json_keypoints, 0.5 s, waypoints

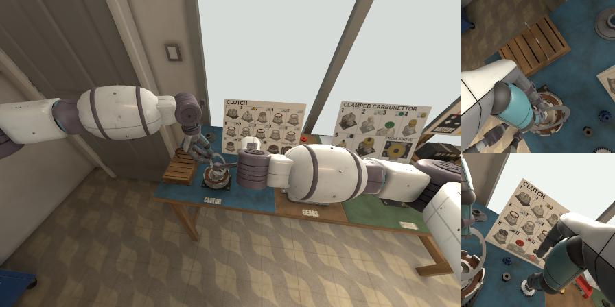R 614 -15 178, 34 -3 -94, 94 -9 34, 22, tips 21 28 154, 23 87 154, 8 55 93. L 631 148 151, 0 -62 -79, -3 -79 61, 0, tips 21 -49 153, 30 -65 154, 6 -67 154. Base. Head 6 46. Camera 184 8 647, 69 8 -72, 11 -99 0
{"right": {"points": [573.3, -12.0, 291.3, 593.8, -13.3, 171.2, 633.4, -17.0, 185.4], "thumb": [21.5, 28.4, 153.6], "index": [22.8, 87.2, 154.4], "middle": [8.2, 54.6, 93.1]}, "left": {"points": [630.7, 221.8, 245.8, 630.8, 140.1, 157.4, 631.3, 155.9, 145.1], "thumb": [21.2, -48.9, 152.6], "index": [29.9, -65.0, 154.5], "middle": [5.9, -66.8, 153.8]}, "base": [0.0, 0.0, 0.000], "head": [0.109, 0.799]}

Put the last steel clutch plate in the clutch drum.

{"right": {"points": [572.9, -10.8, 291.7, 593.3, -12.3, 171.5, 633.2, -15.9, 185.9], "thumb": [21.5, 28.0, 153.2], "index": [22.6, 87.6, 154.4], "middle": [8.1, 54.6, 93.2]}, "left": {"points": [618.9, 265.0, 207.9, 615.6, 165.3, 140.5, 615.4, 177.8, 125.0], "thumb": [24.2, -70.7, 144.1], "index": [29.0, -49.5, 147.8], "middle": [6.3, -61.0, 151.1]}, "base": [-0.1, -0.1, 0.000], "head": [0.107, 0.799]}
